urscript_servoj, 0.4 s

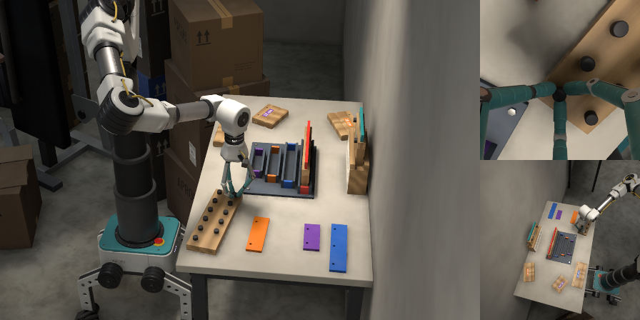R joints 50 67 -82 119 62 -73 -126, 431 -331 35, 0 0 -100, -100 -2 0, 10, tips 0 -12 199, 9 6 199, -11 6 199. Torso joints 522. Base. Camera 669 -2069 1381, -10 82 -57, 99 13 0
servoj([0.8737, 1.1740, -1.4309, 2.0714, 1.0804, -1.2678, -2.2013])
rq_move(240)
set_thumb([0.000, -0.012, 0.199])
set_index([0.009, 0.006, 0.199])
set_middle([-0.011, 0.006, 0.199])
set_torso([0.522])
set_base([0.000, 0.000, 0.0000])

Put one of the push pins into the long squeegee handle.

servoj([0.8861, 1.2004, -1.4166, 2.1195, 1.0752, -1.2795, -2.1831])
rq_move(255)
set_thumb([0.000, 0.000, 0.194])
set_index([-0.008, -0.005, 0.192])
set_middle([0.005, -0.003, 0.192])
